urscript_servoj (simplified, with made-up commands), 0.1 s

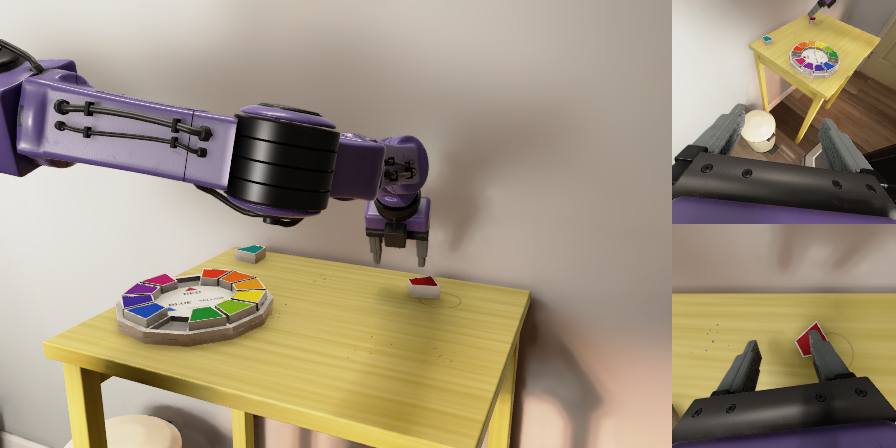R joints 108 118 66 85 74 53 -23, 344 -757 70, 53 -24 -81, -41 -91 -1, 62. L joints 111 58 71 119 127 45 -68, 447 36 250, 5 -83 -56, -99 1 -10, 94. Torso joints 706. Camera -555 -445 382, 94 -21 -27, -22 -98 0
right: servoj([1.8796, 2.0667, 1.1510, 1.4859, 1.2906, 0.9317, -0.4024])
right: rq_move(86)
left: servoj([1.9416, 1.0119, 1.2409, 2.0729, 2.2185, 0.7811, -1.1866])
left: rq_move(0)
set_torso([0.706])

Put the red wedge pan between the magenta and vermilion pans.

right: servoj([2.0272, 1.9561, 1.0208, 1.1233, 1.6657, 1.0543, -1.1266])
left: servoj([1.9398, 1.0116, 1.2405, 2.0719, 2.2187, 0.7812, -1.1887])
